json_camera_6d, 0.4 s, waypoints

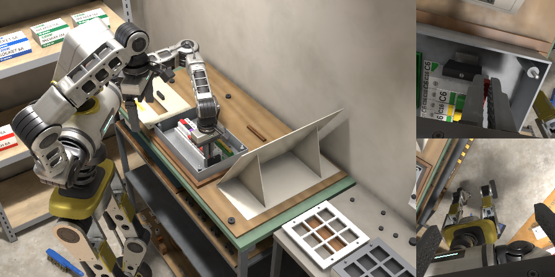R -165 -67 1225, 3 75 66, -19 65 -74, 110. L 1 57 1745, 3 76 65, -83 38 -40, 7. Base. Camera 1281, -3 -75 -66
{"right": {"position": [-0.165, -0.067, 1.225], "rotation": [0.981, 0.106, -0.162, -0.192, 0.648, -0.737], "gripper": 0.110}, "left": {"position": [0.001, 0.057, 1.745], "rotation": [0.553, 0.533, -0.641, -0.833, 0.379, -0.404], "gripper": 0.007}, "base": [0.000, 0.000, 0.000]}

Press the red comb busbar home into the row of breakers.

{"right": {"position": [-0.165, -0.067, 1.226], "rotation": [0.981, 0.106, -0.162, -0.191, 0.648, -0.737], "gripper": 0.110}, "left": {"position": [-0.001, 0.060, 1.751], "rotation": [0.545, 0.541, -0.640, -0.838, 0.378, -0.394], "gripper": 0.000}, "base": [0.000, 0.000, 0.000]}
